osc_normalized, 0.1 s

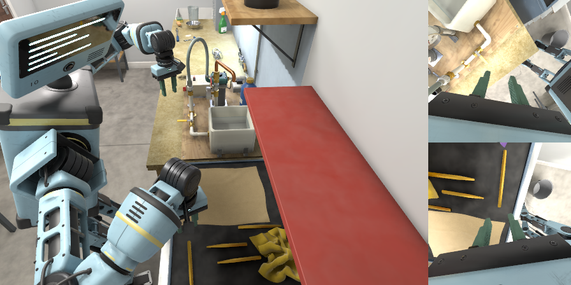R 288 -461 112, -1 0 -100, -100 -1 1, 36. L 429 98 209, 0 0 -100, -97 -25 0, 41. Base. Camera 201 -816 746, 32 67 -67, 90 -43 0

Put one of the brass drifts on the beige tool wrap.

[-0.032, -0.054, -0.022, -0.009, 0.001, -0.100, 0.35, 0.000, 0.000, 0.000, 0.000, 0.000, 0.000, 0.26, 0.000, 0.000, 0.000]
